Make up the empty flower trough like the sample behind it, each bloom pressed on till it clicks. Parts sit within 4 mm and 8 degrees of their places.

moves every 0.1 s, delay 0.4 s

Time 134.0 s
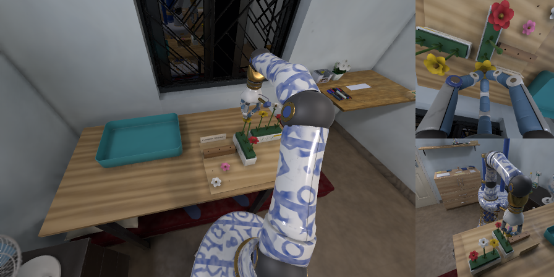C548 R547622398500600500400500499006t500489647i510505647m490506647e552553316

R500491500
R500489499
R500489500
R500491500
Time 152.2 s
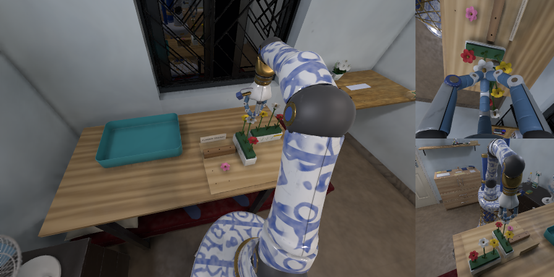C548 R550610384500600500510500600002t500490645i508505645m493504645e545542302

R500505500t500504498i495497497m505497497
R500505500t500499501i501500501m498501501
R500506500m496502502
R500507500t500496502i502501502
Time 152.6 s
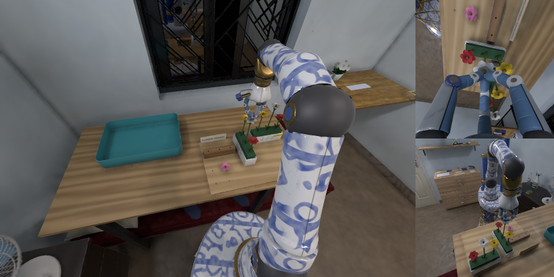C548 R550612384500600500510500600003t500490646i509505645m493504645e545542303

R500509500t500496502
R500511501t500495502i503502502m496502502
R500512501t500495503m495502503
R501513501t500494503i504502503m495503503
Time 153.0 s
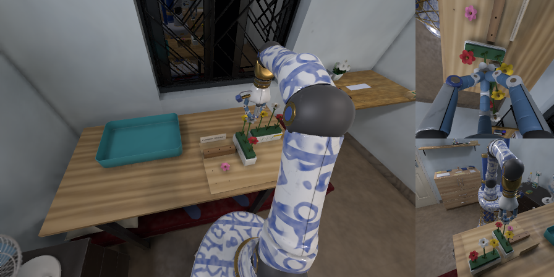C547 R550613384500600500510500600001t500492645i508504645m493504645e545542303

R501513501t500494504m494503504
Rt500493504i505503504
R500514502m493503504
Rt500492504i506503504m493504504
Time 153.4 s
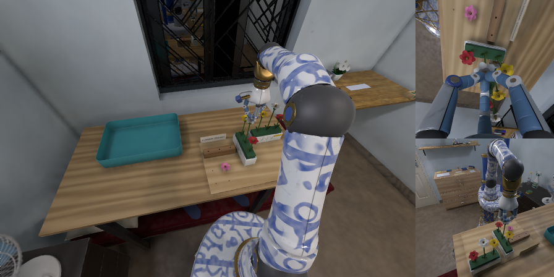C547 R549613384500600501510499600001t500491645i507504645m493504645e545542303

Rm492504504
R500513501t500491505i507504505m492504505
R500507501498501500500t500490505m491505505
R500501501t500490505i508504505
R500500501t500491504m491505504
R500501500i507504503
R500501500t500503499
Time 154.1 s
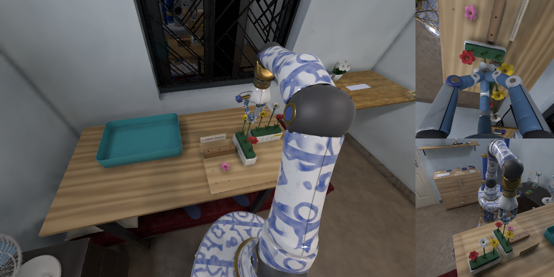C547 R550613384500600501510499600001t500491645i507504645m493504645e545542303

R500500500t500506497i505502501m496502502
Rt500506497i503501500m498501501
R500500500i501500500m499500500
R500499501t500502499i497498498m500499499
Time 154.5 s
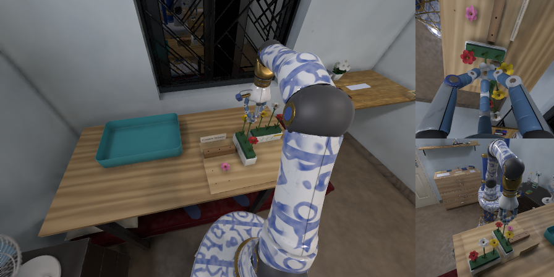C548 R550612384500600499510501599014t500482650i511507649m488507648e545542303

R500497501i495497498m501498499
R500494500m504498499
R500492499m504498499
R500491499m503499498
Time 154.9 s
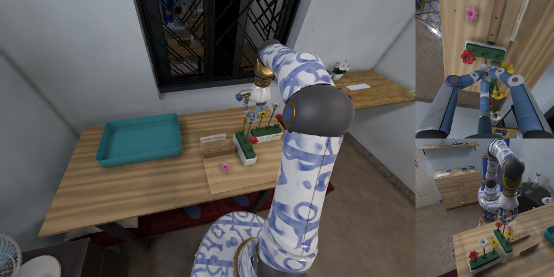C548 R550612384500600499510501599014t500488647i515508649m486508649e545542303

R500491500m502499499
R500492500
R500494500
hold
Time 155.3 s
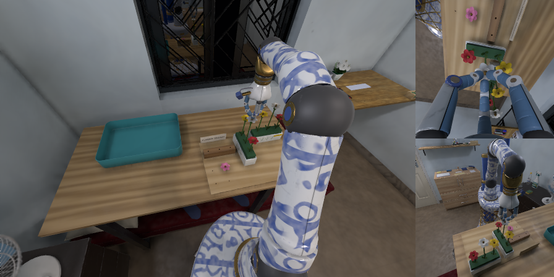C548 R550609384500600499510501599008t500489647i510506647m489506648e545542303

hold
hold
hold
hold
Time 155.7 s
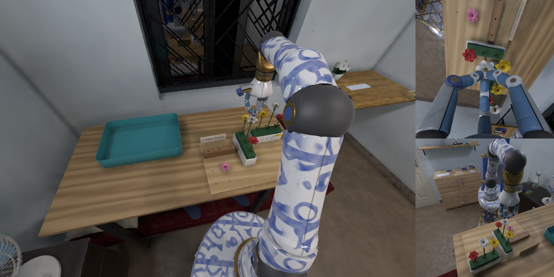C548 R549606384500600499511501599006t500489647i510506647m490505647e545542303

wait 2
R500488499t500495500i504502500m496503500
R500476497501500500500t500489500i509505500m491506500
R500474495507500500500t500485500i513508500m487508500
R500477494513500499500t500483500i516509500m484509500
R500478492516500499500t500483500i516509500m484509500
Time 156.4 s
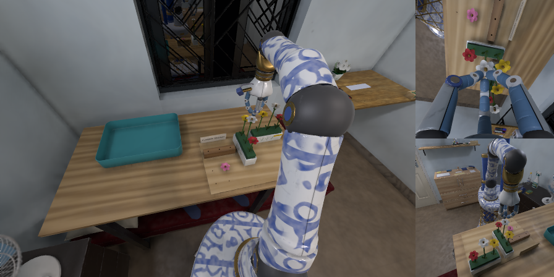C548 R550606384500600499511501599006t500489647i510506647m490505647e545542303

R500478492518500499500t500484500i515509500m485509500
R500479492518500499500
R499479492518500499500m494503500
R499479492518500499500
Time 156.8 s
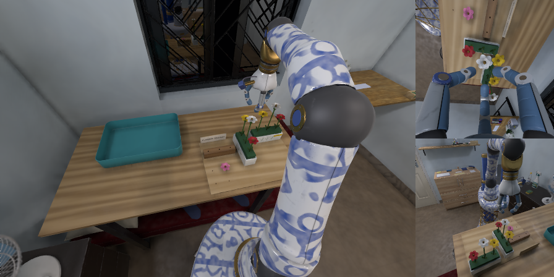C548 R549595382501599512510488599041t500470647i524514647m476514647e544538296

R500479491518500499500
R500479491518500499500
R500479492518500498500
R500479492518500498500
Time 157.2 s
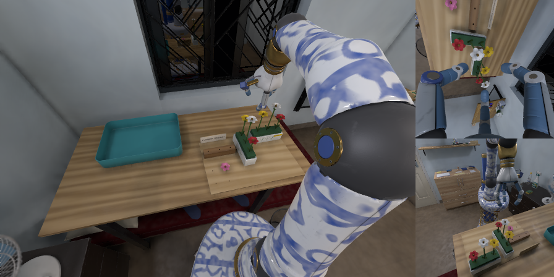C548 R549586380503593538510462592068t500458647i536521647m464521647e542531277

R500480492517500499500
R500480492517500499500
R500482493516500499500
R500486495512500500500
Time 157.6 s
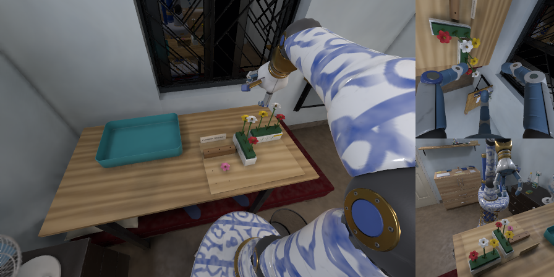C548 R549578377504581558509441581069t500457647i537521647m463521647e539529259

R500491497508500500500
hold
hold
hold
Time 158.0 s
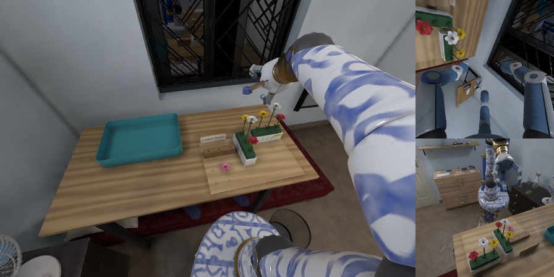C548 R549568374506562578507422562069t500457647i537522647m463521647e537530245

hold
hold
hold
hold
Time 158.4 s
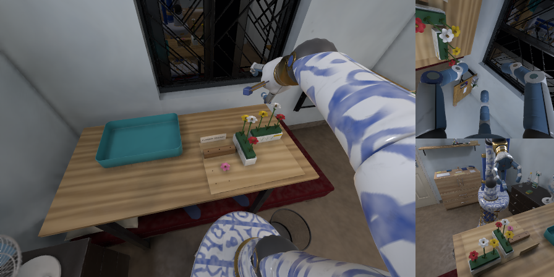C548 R549566374506558581507419558069t500457647i537522647m463521647e537531242

hold
hold
hold
hold
